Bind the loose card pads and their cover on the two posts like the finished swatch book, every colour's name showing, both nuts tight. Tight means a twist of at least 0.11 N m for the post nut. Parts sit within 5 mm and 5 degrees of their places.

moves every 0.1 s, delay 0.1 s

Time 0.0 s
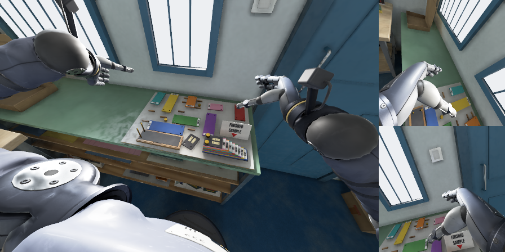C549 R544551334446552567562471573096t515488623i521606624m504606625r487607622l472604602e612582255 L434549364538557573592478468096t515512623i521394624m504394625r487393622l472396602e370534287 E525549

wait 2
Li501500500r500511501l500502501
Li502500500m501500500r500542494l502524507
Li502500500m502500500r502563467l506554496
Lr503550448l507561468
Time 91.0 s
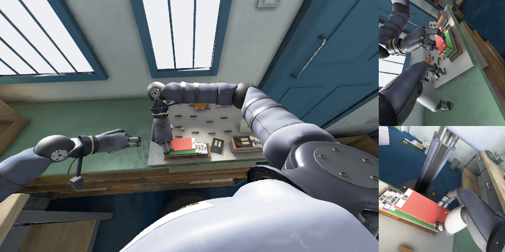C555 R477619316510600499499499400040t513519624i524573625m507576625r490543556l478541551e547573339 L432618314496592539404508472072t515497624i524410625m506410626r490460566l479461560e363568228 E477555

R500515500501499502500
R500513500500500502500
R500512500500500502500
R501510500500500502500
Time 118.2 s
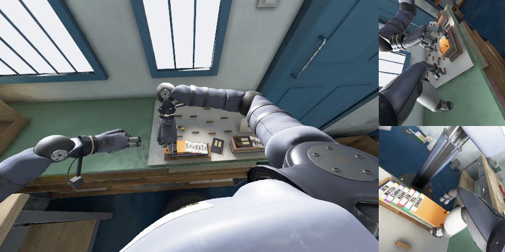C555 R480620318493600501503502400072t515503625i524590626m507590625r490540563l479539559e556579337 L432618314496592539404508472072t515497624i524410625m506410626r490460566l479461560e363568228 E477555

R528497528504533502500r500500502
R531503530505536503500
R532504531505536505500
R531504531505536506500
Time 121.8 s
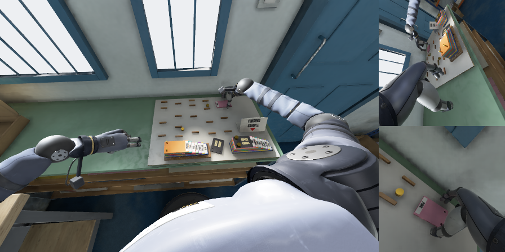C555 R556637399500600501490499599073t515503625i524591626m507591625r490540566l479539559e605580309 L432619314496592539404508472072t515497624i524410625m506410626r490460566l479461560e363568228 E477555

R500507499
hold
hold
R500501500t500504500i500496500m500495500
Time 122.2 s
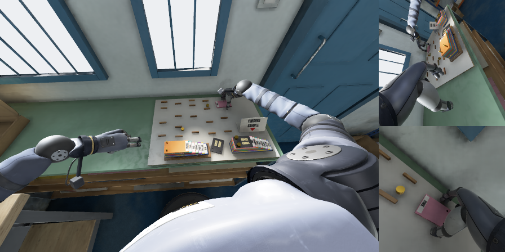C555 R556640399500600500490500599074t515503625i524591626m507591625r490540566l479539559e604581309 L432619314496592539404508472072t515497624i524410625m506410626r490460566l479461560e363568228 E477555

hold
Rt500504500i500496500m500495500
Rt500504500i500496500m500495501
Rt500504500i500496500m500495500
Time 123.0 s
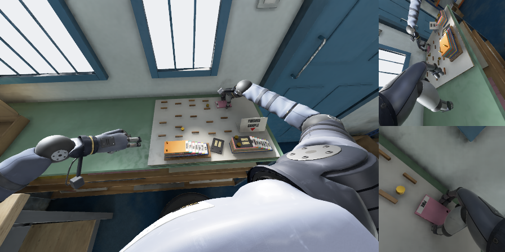C555 R556640399500600500490500599057t515510625i524583626m507582625r490540566l479539559e604581309 L432619314496592539404508472072t515497624i524410625m506410626r490460566l479461560e363568228 E477555

Rt500499500i500495500m499500500
Ri500495500m500501500
Rt500505500i500498500m500498500
Rt501522497i499492499m500490498r500500498l500501498
Rt502536492i499484497m499483496r500500497l500500497
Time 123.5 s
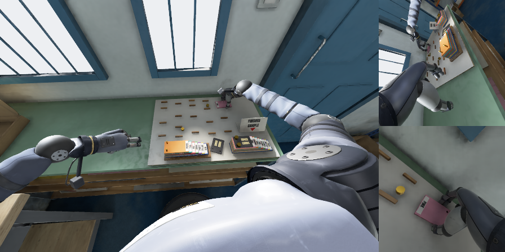C555 R556640399500600500490500599055t515511625i524580626m506581625r490540566l479539559e604581309 L432619314496592539404508472072t515497624i524410625m506410626r490460566l479461560e363568228 E477555

Rt503540489i498480496m499480494
Rt503541488i498478496m499478494r500500497l501500498
Rt503536490i498480496m500480494r500500497l501501498
Rm500483496l501501498
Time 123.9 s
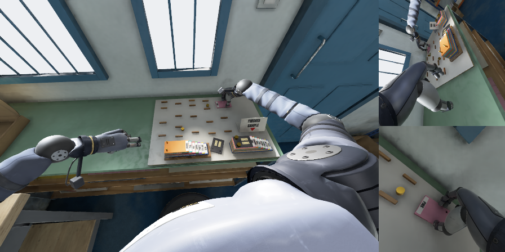C555 R556639400500600501490499599040t515520624i523573625m506576624r490540562l479539556e604581309 L432619314496592539404508472072t515497624i524410625m506410626r490460566l479461560e363568229 E477555

Rt503532490i499485497m500482495r500500497l500500498
Rt503533490l500500498
Rt503534488i499484496m500481494r500501497l500500498
R500501498499498500500t503535488i499484496l500501498
R497491496499495500500t504536487i498483496r499501498
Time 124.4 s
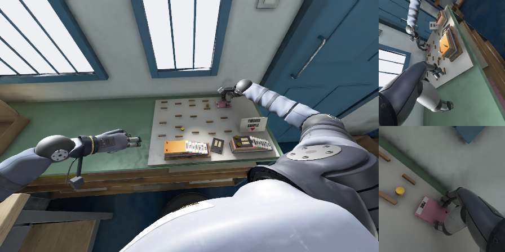C555 R556639400500600501490499600040t515519624i523573625m506576625r491540558l479540553e604581309 L432619314496592539404508472072t515497624i524410625m506410626r490460566l479461560e363568228 E477555

R491482491500490500500
R482479482500480499500
R475484472500472499500r500502499l500501499
R472489469500468499500
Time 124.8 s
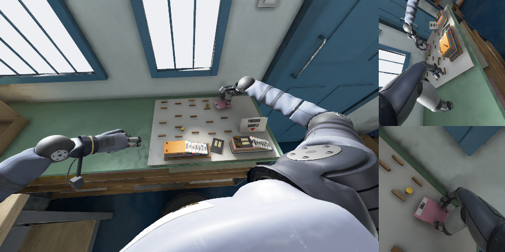C555 R552633395501600500474500596040t514520624i523573625m507576625r490541557l479541552e607577308 L432619314496592539404508472072t515497624i524410625m506410626r490460566l479461560e363568228 E477555

R472492469499467499500
R472492470499467499500
R472491470499467499500
R472491469498467499500
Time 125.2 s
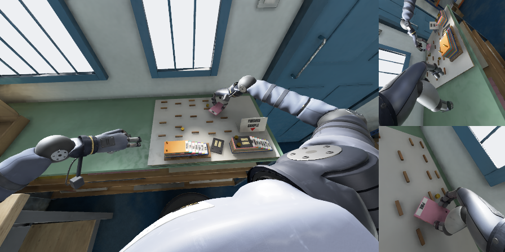C555 R540629382503600501432502573040t514520624i523573625m507577625r490543556l478542551e610573307 L432619314496592539404508472072t515497624i524410625m506410626r490460566l479461560e363568228 E477555

R471491469498468499500
R471491470498468499500
R471491470498467499500
R471491469498467499500
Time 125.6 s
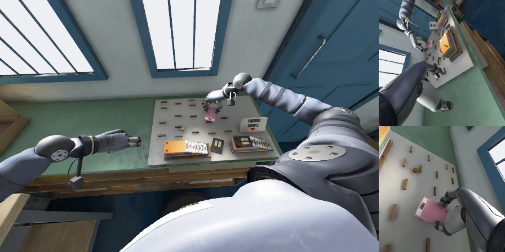C555 R527625369505600501406505534040t513520624i523573625m507577625r490543556l478542551e607574310 L432619314496592539404508472072t515497624i524410625m506410626r490460566l479461560e363568228 E477555

R471491469497467499500
R472491469497468499500
R472492470497468499500
R471492470497468499500e469508520
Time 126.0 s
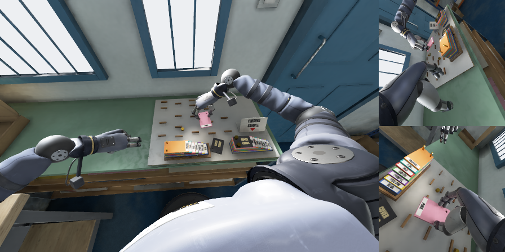C555 R515622355507600501401507485040t513520624i523573625m507577625r490543556l478542551e599579316 L432619314496592539404508472072t515497624i524410625m506410626r490460566l479461560e363568228 E477555

R471491470497468498500
R472491469497468498500
R472492469497468499500
R472492470497468499500
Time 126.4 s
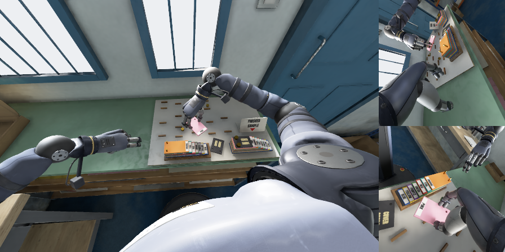C555 R503618342509600500420507440040t513520624i523573625m507577625r490543556l478542551e584583325 L432619314496592539404508472072t515497624i524410625m506410626r490460566l479461560e363568228 E477555

R472491470496468498500
R471491469496468498500e453498516
R471492469496469499500e455486518
R473492470496469499500e456475519
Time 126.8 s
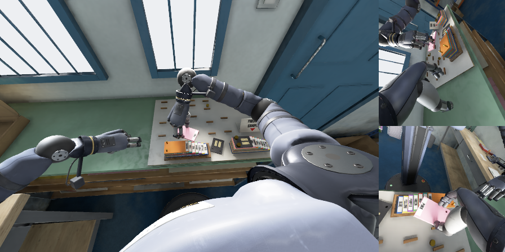C555 R490615329511599500458505409040t513520624i523573625m507577625r490543556l478542551e565584332 L432619314496592539404508472072t515497624i524410625m506410626r490460566l479461560e363568228 E477555

R476493473497472499500e458474515
R481496479497478499500e466479510
R487501486498486499500e476487505
R493507492499493500500e487497501
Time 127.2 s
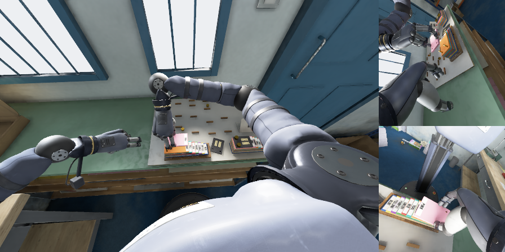C555 R480612318512599500498501400040t513520624i523573625m507577625r490543556l478542551e548574339 L432619314496592539404508472072t515497624i524410625m506410626r490460566l479461560e363568228 E477555

R498510497499497500500
hold
R500501500500500501500
hold
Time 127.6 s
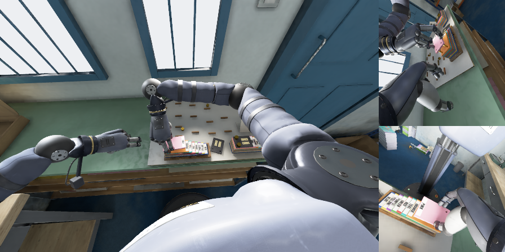C555 R478615316513599500505499400040t513520624i523573625m507577625r490543556l478542551e544574339 L432618314496592539404508472072t515497624i524410625m506410626r490460566l479461560e363568228 E477555

hold
R500500500500501499500
R500501501500504498500
R499502502500505498500
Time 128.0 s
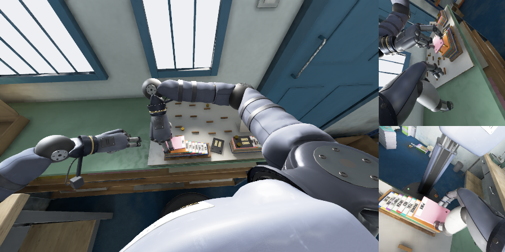C555 R478615316513599500505499400040t513520624i523573625m507577625r490543556l478542551e544574339 L432618314496592539404508472072t515497624i524410625m506410626r490460566l479461560e363568228 E477555

R500502501
R500503500
R500505500
R500505500
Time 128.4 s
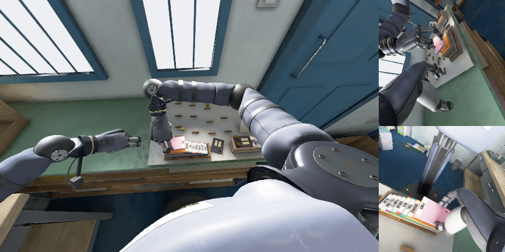C555 R478616316515599499500499400040t513520624i523573625m507577625r490543556l478542551e544574339 L432618314496592539404508472072t515497624i524410625m506410626r490460566l479461560e363567228 E477555

hold
hold
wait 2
R499500500
R499501500
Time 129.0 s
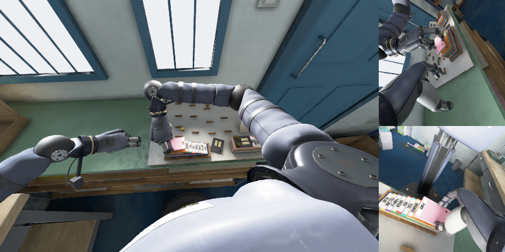C555 R478617316514599499500499400040t513520624i523573625m507577625r490543556l478542551e544575339 L432618314496592539404508472072t515497624i524410625m506410626r490460566l479461560e363567228 E477555

R499502499
R500503499
R500502500
R500502500
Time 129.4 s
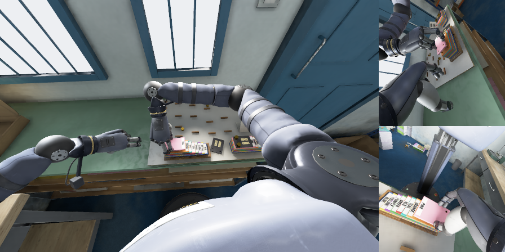C555 R477618316514599499500499400040t514520624i523573625m507577625r490543556l478542551e544575339 L432618314496592539404508472072t515497624i524410625m506410626r490460566l479461560e363568228 E477555

R500502500500500501500
R500502500500500502500
R501502500499500503500
hold
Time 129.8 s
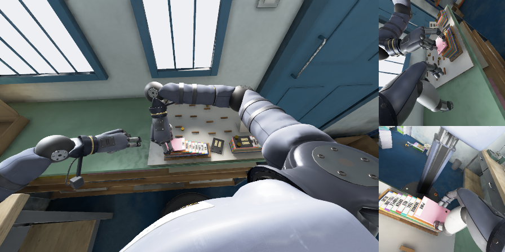C555 R478619316513599499500499400040t514520624i523573625m507577625r490543556l478542551e545576338 L432618314496592539404508472072t515497624i524410625m506410626r490460566l479461560e363568228 E477555

hold
hold
R500503500500500502500
R501506500500500503500
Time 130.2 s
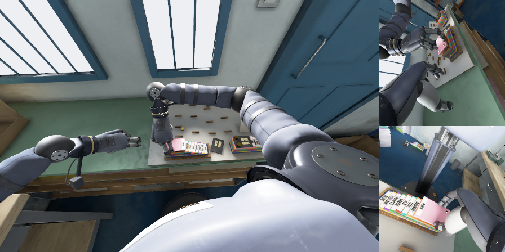C555 R478619316511599499500499400040t514520624i523573625m507577625r490543556l478542551e546576338 L432618314496592539404508472072t515497624i524410625m506410626r490460566l479461560e363568228 E477555

R501507500500500503500
R501506500500500503500
R500504500
hold
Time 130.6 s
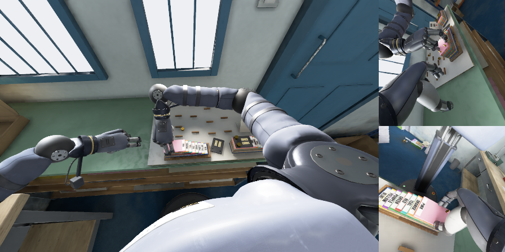C555 R478622316507600499500499400040t514520624i523573625m507577625r490543556l478542551e548578338 L432618314496592539404508472072t515497624i524410625m506410626r490460566l479461560e363567228 E477555

hold
Rt505535489
Rt503523495i500493499m499490497r500499502l500499501
Rt501495502i500512502m499509501r500499504l501498506
Rt501477501i501526500m499523500r500497507l501498505
R500501499500500500500t501473500i501528499m499525500r500498507l500499503
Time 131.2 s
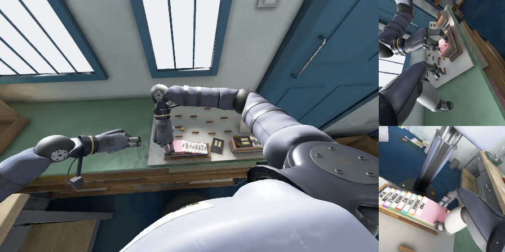C555 R478622316506600499500499400041t514520625i523574626m507578625r490542558l478540553e548578338 L432618314496592539404508472072t515497624i524410625m506410626r490460566l479461560e363568228 E477555

Rt501469496m500516499r500499505l500500502
Rt500487497i500505499m500505499r500500502
Rt500497499r500500502l500500502
Rt500503501l500500502
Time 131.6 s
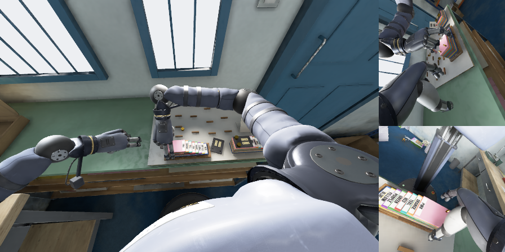C555 R478622316506600499500499400096t515490623i524602625m506601625r490540565l478539557e549578337 L432618314496592539404508472072t515497624i524410625m506410626r490460566l479461560e363568228 E477555

hold
hold
Rl501500501
R501498500
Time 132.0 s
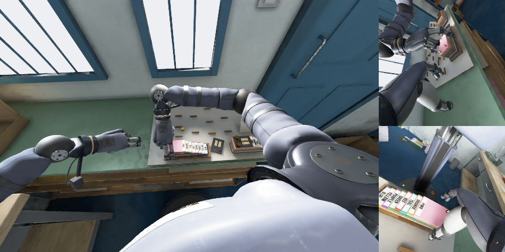C555 R478622316506600499500499400094t515493624i524601625m506601625r490540566l478539559e549578337 L432618314496592539404508472072t515497624i524410625m506410626r490460566l479461560e363567228 E477555

R505489500501501501500
R511482501503502502500
R529488502508505506500
R546499503512507509500
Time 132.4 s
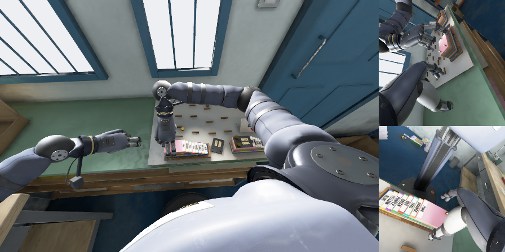C555 R481617317504600502498502400094t515493624i524601625m506601625r490540566l479539559e552576338 L432618314496592539404508472072t515497624i524410625m506410626r490460566l479461560e363568228 E477555

R556507503513509510500e578490483
R558510503512509509500
R558511504510509507500
R557511504509510505500
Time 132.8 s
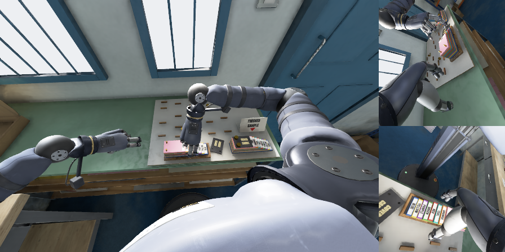C555 R504620318491597522483520404094t515493624i524601625m506601625r490540566l479539559e582573331 L432618314496592539404508472072t515497624i524410625m506410626r490460566l479461560e362568228 E477555

R556511504508510503500
R554511504507509502500
R543509504505507501500
R529505503503505500500
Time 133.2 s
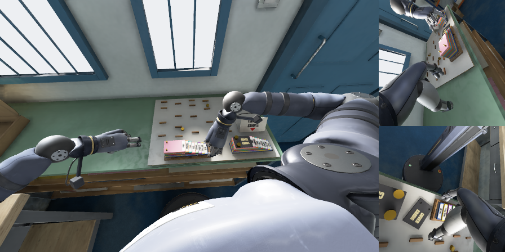C555 R528625321491593534469530410094t515493624i524601625m506601625r490540566l479539559e610562312 L432619314496592539404508472072t515497624i524410625m506410626r490460566l479461560e362568228 E477555

R514502502
R504501501500501499500
hold
R500500500
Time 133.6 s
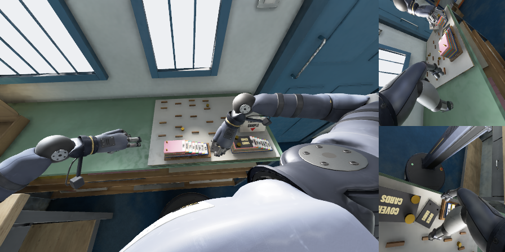C555 R534626321493593536466532412094t515493624i524601625m506601625r490540566l479539559e616557305 L432619314496592539404508472072t515497624i524410625m506410626r490460566l479461560e363568228 E477555

hold
hold
R499504502495500499500
R499508505489500498500
R498512509484500497500
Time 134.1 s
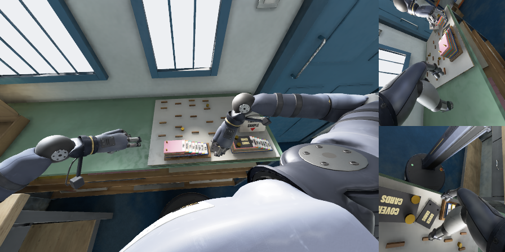C555 R534627321493594534466529411094t515493624i524601625m506601625r490540566l479539559e615558306 L432619314496592539404508472072t515497624i524410625m506410626r490460566l479461560e363568228 E477555

R498514510481500496500
R498514508483500496500
R498514506486500497500
R499514504491500498500
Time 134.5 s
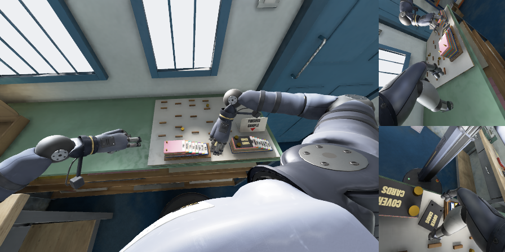C555 R533632324498600509467508406094t515493624i524601625m506601625r490540566l479539559e608565313 L432619314496592539404508472072t515497624i524410625m506410626r490460566l479461560e363568228 E477555

R500513502496500499500
R500512501499500499500
R500511500e497501503
R500507500
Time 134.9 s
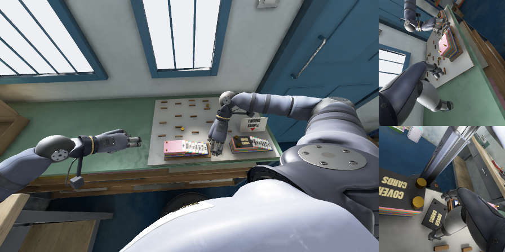C555 R533638325500600500467500406094t515493624i524601625m506601625r490540566l479539559e604569315 L432619314496592539404508472072t515497624i524410625m506410626r490460566l479461560e363568228 E477555

hold
R500500500
Rm500499500
Rt500505500i500495500m500495500
Rm500494500
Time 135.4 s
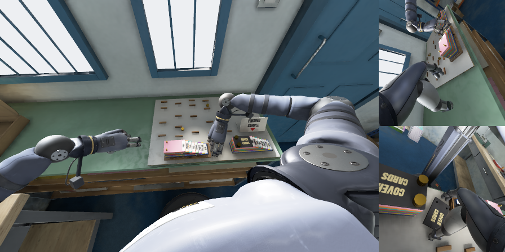C555 R533640325500600500467500406093t515493624i524601625m506601625r490540566l479539559e604569316 L432618314496592539404508472072t515497624i524410625m506410626r490460566l479461560e363567228 E477555

Rt500505500i500495500m500494500
Rt500505500i500495500m500494501
Rt500505500i500495500m500494500
Rt500505500i500495500m500494500
